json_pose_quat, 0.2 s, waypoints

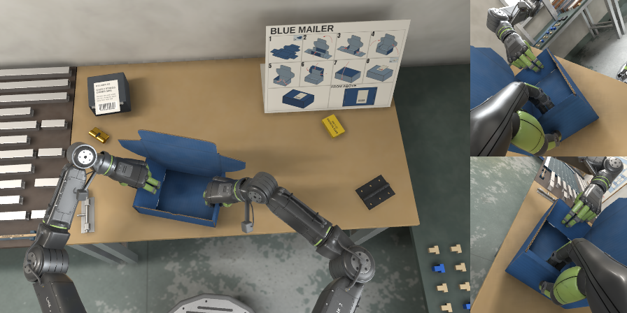R 485 -5 54, 1 8 -100, 9 99 8, 4, tips 14 36 124, 23 55 125, 6 55 125, -10 43 56, -22 41 51. L 515 216 56, 0 -20 -98, 12 97 -19, 36, tips 16 -25 124, 24 -76 125, 6 -76 125, -10 -42 59, -22 -40 54. Base. Camera 176 -85 1290, 35 3 -94, 8 -100 0
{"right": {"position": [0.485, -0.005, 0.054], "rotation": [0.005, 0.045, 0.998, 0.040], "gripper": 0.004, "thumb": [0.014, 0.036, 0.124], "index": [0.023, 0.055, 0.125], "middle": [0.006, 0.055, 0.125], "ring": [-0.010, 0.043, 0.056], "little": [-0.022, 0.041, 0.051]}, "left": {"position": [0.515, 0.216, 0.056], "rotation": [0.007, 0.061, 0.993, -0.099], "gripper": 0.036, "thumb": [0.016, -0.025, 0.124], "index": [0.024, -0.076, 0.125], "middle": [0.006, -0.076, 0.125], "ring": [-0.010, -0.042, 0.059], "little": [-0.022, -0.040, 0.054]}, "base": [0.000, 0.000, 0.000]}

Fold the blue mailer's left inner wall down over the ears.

{"right": {"position": [0.487, -0.003, 0.052], "rotation": [0.001, 0.047, 0.998, 0.037], "gripper": 0.000, "thumb": [0.015, 0.055, 0.117], "index": [0.022, 0.046, 0.122], "middle": [0.005, 0.046, 0.121], "little": [-0.022, 0.042, 0.051]}, "left": {"position": [0.517, 0.218, 0.055], "rotation": [0.004, 0.058, 0.991, -0.120], "gripper": 0.019, "thumb": [0.015, -0.028, 0.124], "index": [0.023, -0.071, 0.125], "middle": [0.006, -0.072, 0.125], "ring": [-0.010, -0.040, 0.061], "little": [-0.021, -0.040, 0.054]}}
